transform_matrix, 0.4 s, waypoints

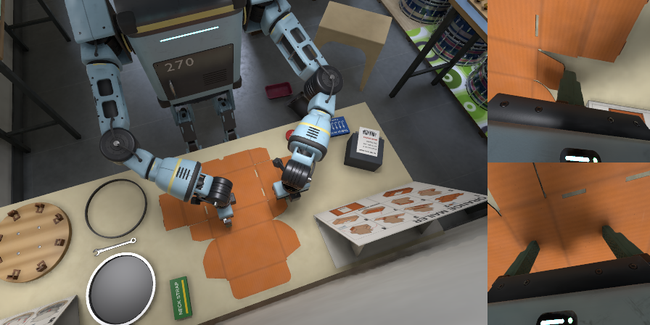R 507 -51 855, 0 0 -100, -100 1 0, 110. L 544 177 898, 1 1 -100, 1 100 1, 0. Base. Camera 787 -59 1873, -39 12 -91, 32 95 -1
right matrix: -0.011 -1.000 0.001 0.507 -1.000 0.011 -0.003 -0.051 0.003 -0.001 -1.000 0.855; gripper: 0.110
left matrix: -1.000 0.009 0.006 0.544 0.009 1.000 0.008 0.177 -0.006 0.009 -1.000 0.898; gripper: 0.000
base: 0.000 0.000 0.000

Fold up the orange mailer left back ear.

right matrix: -0.012 -1.000 0.009 0.507 -1.000 0.012 -0.001 -0.051 0.001 -0.009 -1.000 0.841
left matrix: -1.000 0.011 0.007 0.546 0.011 1.000 -0.001 0.130 -0.007 -0.001 -1.000 0.914
